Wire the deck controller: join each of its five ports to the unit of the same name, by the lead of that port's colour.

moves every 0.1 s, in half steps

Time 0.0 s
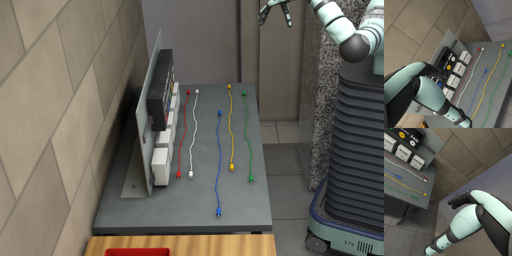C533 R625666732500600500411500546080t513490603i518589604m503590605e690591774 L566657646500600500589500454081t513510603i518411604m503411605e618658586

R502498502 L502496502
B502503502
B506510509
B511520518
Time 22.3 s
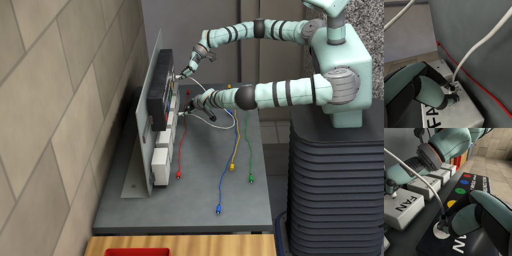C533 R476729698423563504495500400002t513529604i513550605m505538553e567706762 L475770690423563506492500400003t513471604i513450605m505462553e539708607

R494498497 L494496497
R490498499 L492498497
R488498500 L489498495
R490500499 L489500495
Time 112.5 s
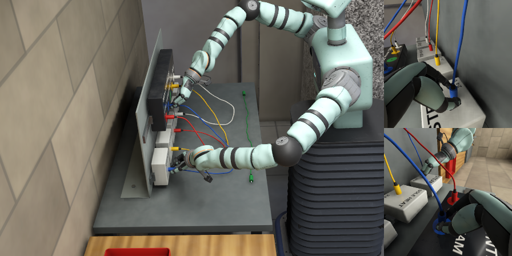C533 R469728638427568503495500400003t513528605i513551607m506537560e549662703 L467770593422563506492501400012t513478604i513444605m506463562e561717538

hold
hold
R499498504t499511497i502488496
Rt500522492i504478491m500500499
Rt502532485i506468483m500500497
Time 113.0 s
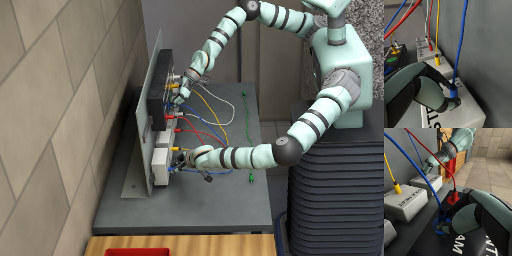C533 R469728638427568503495500400002t513528605i513550606m506537560e549662702 L467770593422563506492501400012t513478604i513444605m506463562e561717538

Rt503534483i507467481
hold
Rm500500497
Rt503533483
hold
Ri507467481m500500498
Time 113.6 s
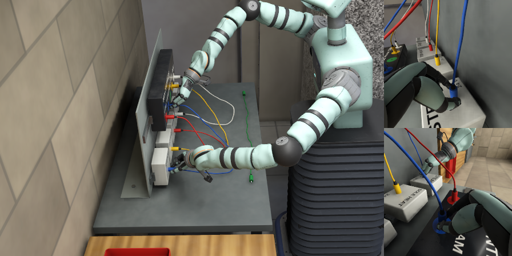C533 R469728638427568503495500400001t513529605i513550606m506537555e549662702 L467770593422563506492501400012t513478604i513444605m506463562e561717538

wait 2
Rm500501498
R497498505
R495498505
R491498507
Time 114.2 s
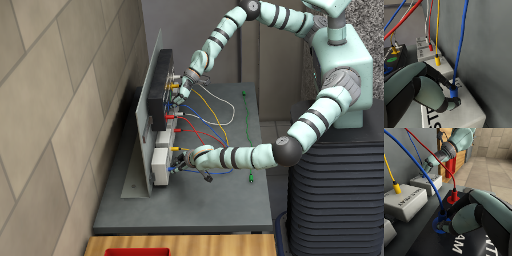C533 R468728638427568503495500400002t513530605i513550606m506538553e549662702 L467770593422563506492501400012t513478604i513444605m506463562e561717538

R489498508
R489498506
R491498507
hold
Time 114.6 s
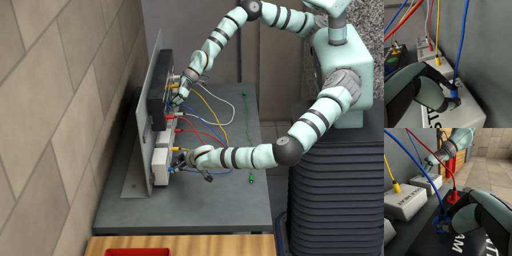C533 R468728638427568503496500400002t514529605i513550606m506538553e550661699 L468769593422563506492501400012t513478604i513444605m506463562e560717538

R491500507
hold
Rt501526488i505474487
R493498507t500509497i501490497
R497498505t500499500i500501500
R499496504500500502500t500499500
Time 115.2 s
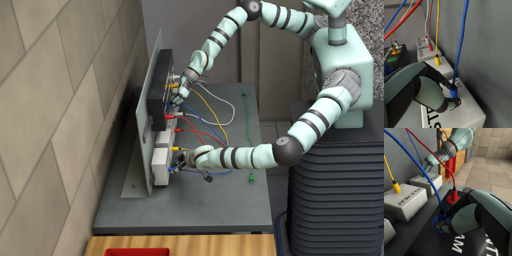C533 R468728638427568503495500400003t514528605i513550606m506538553e550661700 L467770593422563506492501400012t513478604i513444605m506463562e560717538

R503496504t500499500i500502500
R503496504498500500500t499498500i499503500
R504500501t499495499i499505499m500500501
R512506498501500504500t498494499i499506499m500501503
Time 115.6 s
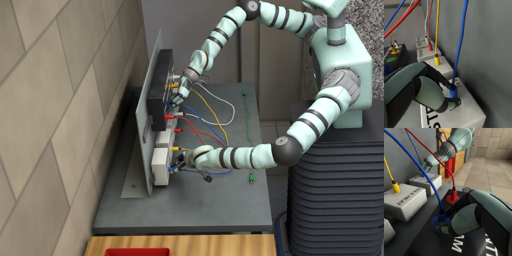C533 R468728638427568502496499400007t515526605i513553606m506538553e549662701 L467770593422563506492501400012t513478604i513444605m506463562e560717538

R518504500501500510500m500500504
R519500503502502512500t499499500i500501500m499499507
R517496506500502512500t499501500i500499500m499499505e486550548
Ri500498500e492534527
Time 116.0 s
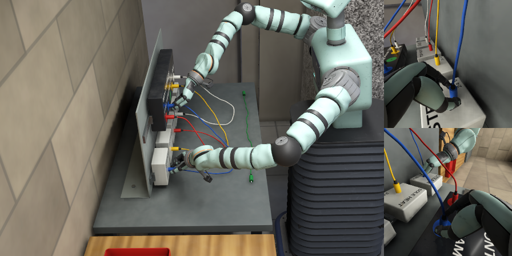C533 R471729638422562504495500400012t513522605i513557605m505537559e546671713 L467770593422563506492501400012t513478604i513444605m506463562e561716538

R506496501m500500502
Rt500501500
hold
Rt500503500i500497500m500500502
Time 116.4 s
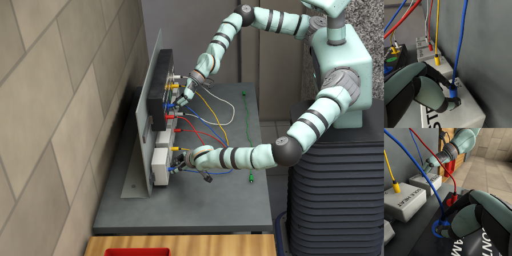C533 R471728637421561504495500400011t513523604i513556605m505537561e546672714 L467770592422563506492501400012t513478604i513444605m506463562e561717538

Rt500505500i500495500
R505496503i500495500
Rt500505500i500495500
Rt500500499i501495500
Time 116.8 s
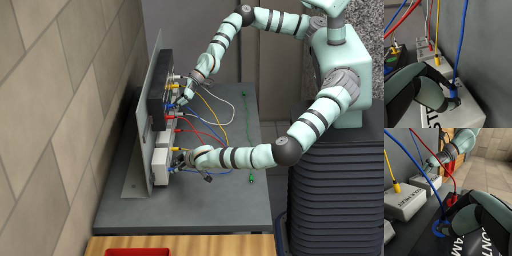C533 R471728638421561504495500400005t513527605i513552606m505537562e546672715 L467770593422563506492501400012t513478604i513444605m506463562e561717538

R504498501t501510497i502490497m500500499
Rt502521492i504480491m500500497
Rt503530486i505473485
Rm500500497
Rt504529486m500500497
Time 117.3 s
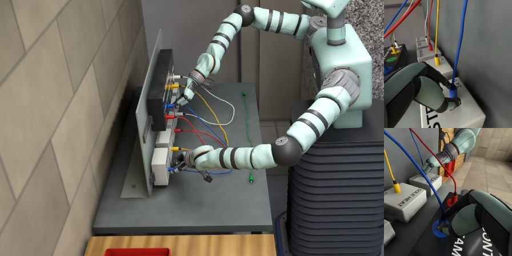C533 R471729638421561504495500400002t512528604i514549605m505537559e546672715 L467770593422563506492501400012t513478604i513444605m506463562e561717538

Ri505474486
Rt504528487m500500497
hold
hold
Rm500500498
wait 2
R502496502m500500498
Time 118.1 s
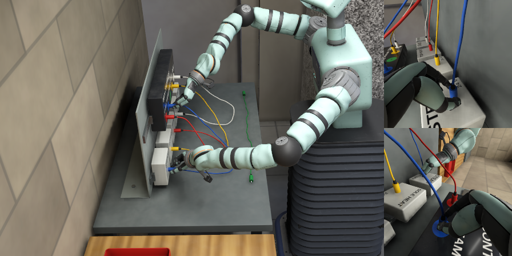C533 R471729638421561504495499400002t512528604i514549605m505537555e546672715 L467770593422563506492501400012t513478604i513444605m506463562e561717538

R500496502
R497498505
R493498505
R489498506
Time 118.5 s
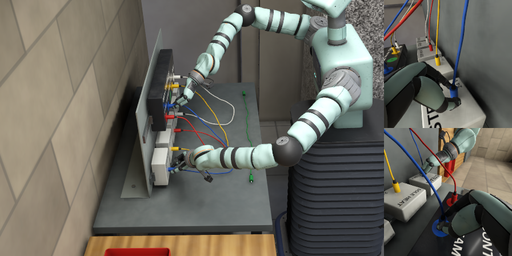C533 R471728638421561503495499400002t513528604i514549605m505537553e546672714 L468769593422563506492501400012t513478604i513444605m506463562e561717538

R485500506
hold
hold
hold
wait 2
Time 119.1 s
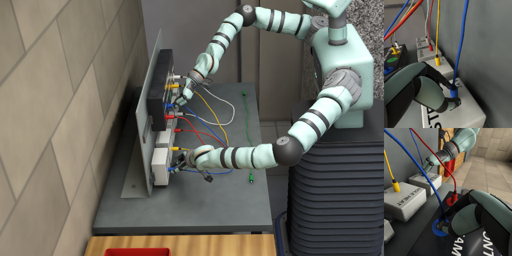C533 R470728638421562503495499400002t514529604i514549605m505537553e546672713 L468769593422563506492501400012t513478604i513444605m506463562e560717538

R493498505t501515495i502486494 Lt500502500i500498500
R497498505t500499500i500499500
R501498504i500501500
R504496501t500498500i500501500 L502494502
R512484500t500498500i500501500 L512482502
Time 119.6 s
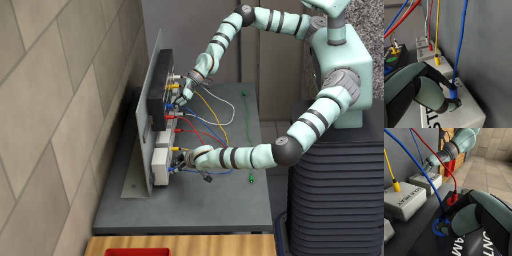C533 R470728638421562504495500400005t514527604i514552606m505537553e546672714 L467770593422563506492501400014t513479604i513442605m506463562e560716538

R524470501t500498500i500502500 L522468501
R537466503t499494500i499507500m500500502 L534460499500498500500
R545472506500504500500i499506500m500499506 L542460500498496500500
R552484509500508500500t499496500m500498506 L551462501498494500500
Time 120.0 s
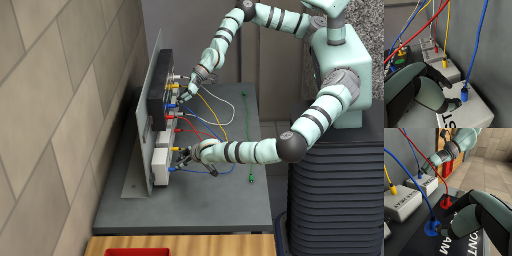C533 R477723638421561505494500400012t514522604i513557606m505537555e547668718 L473763592422563505494500400014t513480604i513442605m506463562e564707532

R558492508500508500500t499498500m500499506 L557464502500492500500
R560498510500508500500m500499503 L559466504500492500500
R560502512500510500500m500500502 L561468504500492498500
R560502512500512500500m500501502 L561470502500490498500
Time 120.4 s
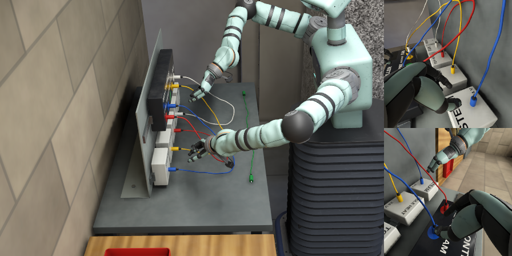C533 R489723640422561510487500401014t513520604i513558606m505535561e548669724 L486756592422563500500500400014t513480604i513442605m506463562e566686530

R569504519500514500500m500501501 L569468501500486500500
R585510531500520500500m500501501 L583464499500480500500
R589516548500526500500e508494515 L585466498500472498500e530452496
R581520563500530498500 L577474499498468498500e527480490
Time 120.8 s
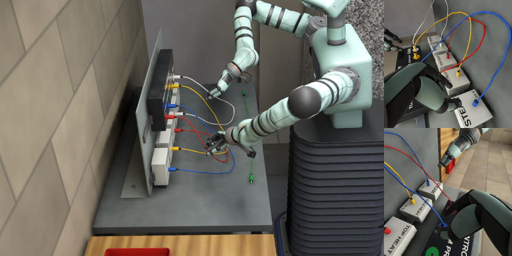C533 R506725647424561521473499404014t513520604i513558606m505536562e550668728 L502749591423563488516502401014t513480604i513442605m505463562e571670531

R569524577500534498500m500500501 L565486501498466498500e513494492
R558528585502536498500 L553494501498466498500e495498505
R549528590502538500500 L532500500498466500500
R545530593502538500500 L512510498498464500500
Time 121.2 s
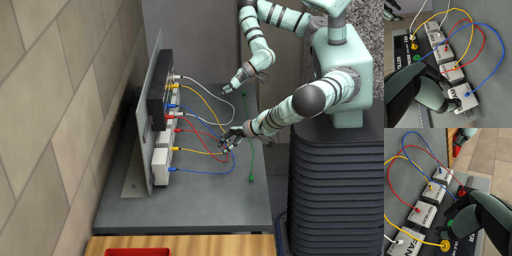C533 R520731665432561540449499414014t513520604i513558606m505536562e551669733 L514748590429563468541500409014t513480604i513442605m506463562e572669531

R537532594502538498500 L502516502498464500500
R525534591500538498500e507516521 L503516506498464500500
R517538591502540500500 L509516509498462500500
R511542591502540500500 L516514512498462502500
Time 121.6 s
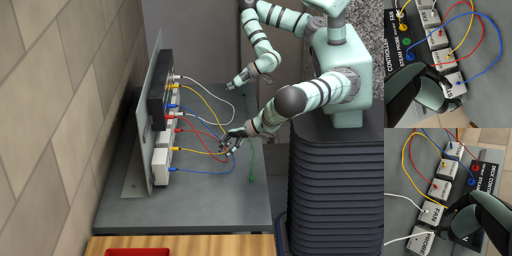C533 R526739685445562557427499431014t513520604i513558606m505536563e552673739 L515752590441563449565499424014t513480604i513442605m505463562e560674539

R509544594502540500500 L522512511498462502500e444530550
R513546595502538500500 L526510511498462500500
R519544596500536500500 L532508510498464500500
R524540598500536500500e524526545 L537506507498466500500
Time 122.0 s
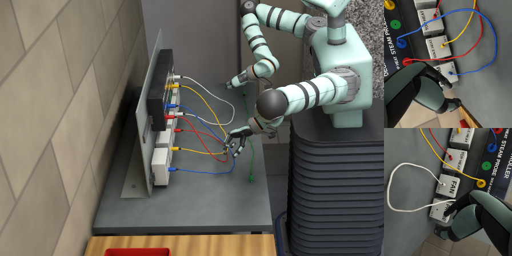C533 R529749706463562570411499454014t513520604i513558606m505536563e556680748 L521755592457562435583499445014t513480604i513442605m505463562e549682549

R527534595502536498500e526516541 L539504503498466500500
R533532592502534498500e530516544 L540504498498466502500
R537530590500534500500e534518544 L542504496500468500500e473504554
R540526585500532500500e536514541 L543504492500468500500e473478568
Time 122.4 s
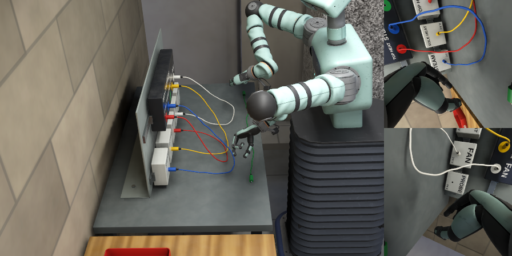C533 R536757727483562577402500479014t513520604i513558606m505536563e563684758 L530757592474562426594499467014t513480604i513442605m505463562e543686558

R545524577502532500500e531514534 L541514486498466500500e472472579
R548524566502534500500e524516525 L534526485498466500500e474480578
R533524550500528500500e514516512 L522528487498470500500
R514524530500520500500 L509526491500478500500
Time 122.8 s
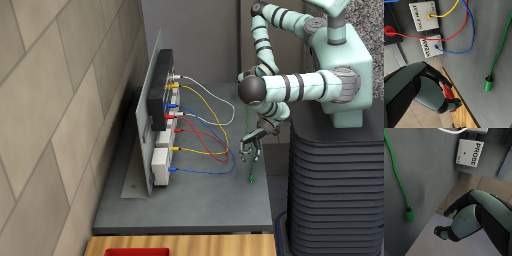C533 R546763742501562579400500502014t513520604i513558606m505536563e569687764 L537762589492561421599500489014t513480604i513442605m505463562e538683574

R504514514500512500500 L503518495500488500500
R500504502 L502506498500494500500
L502498498
hold
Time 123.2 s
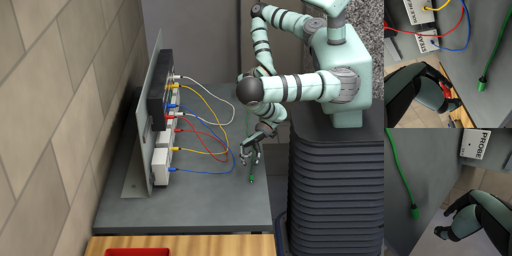C533 R546765744505562578400500507014t513520604i513558606m505536563e569688764 L538765588497561421600499496014t513480604i513442605m505463562e538684576

hold
hold
hold
R501496496 L501500496
hold
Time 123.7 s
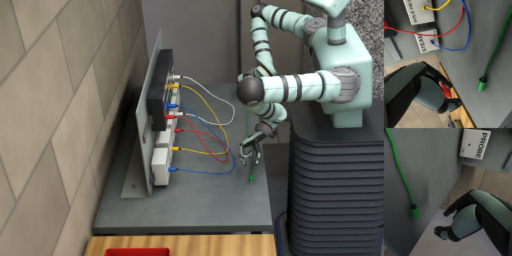C533 R546765744505562578400500507014t513520604i513558606m505536563e569688764 L538765588497561421600499495014t513480604i513442605m505463562e538684576

R501496496
hold
hold
R504512499 L504512499500502500500
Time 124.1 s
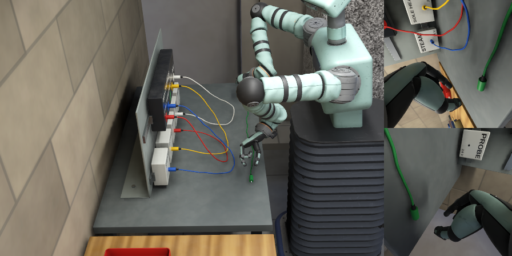C533 R546765743505562578400500507014t513520604i513558606m505536563e568688764 L538765588497561421600499495014t513480604i513442605m505463562e538685575

R504528501 L504528499500504500500
R502540502 L504540497500504500500
R502546500502500500500 L504546497502504502500
R502540500 L504542497
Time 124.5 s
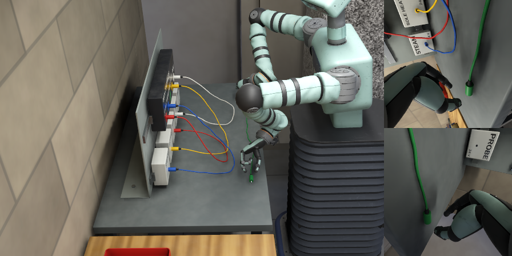C533 R546774744505561579400500507014t513520604i513558606m505536563e566695762 L538774588494561421600500493014t513480604i513442605m505463562e537692577

R504530499 L504530497500502500500e501536494
R504522499 L504524499
R504518497 L504520499
R502510498 L504510499
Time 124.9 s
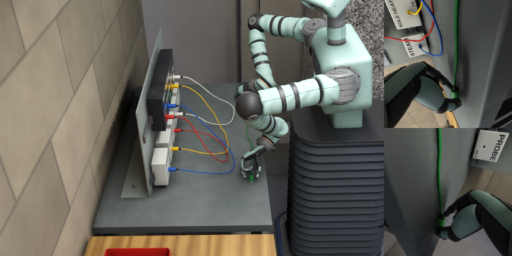C533 R546780744505561579400500507014t513520604i513558606m505536563e565700761 L538780588494561421600500492014t513480604i513442605m505463562e537699577

hold
hold
hold
R504496497t500505500i500494500 L502498500t500494500i500504500
R503496495t500511500 L502498502t500490500i500510500
